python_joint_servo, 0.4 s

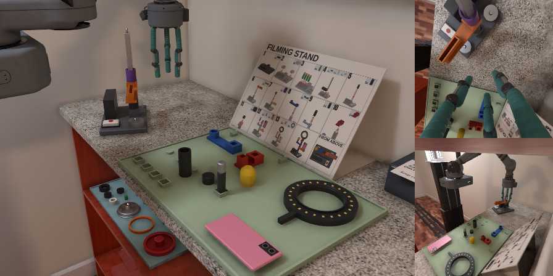R joints 23 -59 49 86 -12 51 54, 550 195 1076, 0 1 -100, 53 85 1, 53. Torso joints 976. Camera -2 -810 1386, 52 74 -43, 82 -57 -1
arm.servo_j([0.401, -1.031, 0.860, 1.509, -0.217, 0.894, 0.939])
arm.gripper.move(0.053)
torso.move(0.976)

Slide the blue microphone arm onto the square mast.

arm.servo_j([0.623, -1.047, 0.868, 1.601, -0.199, 0.784, 0.986])
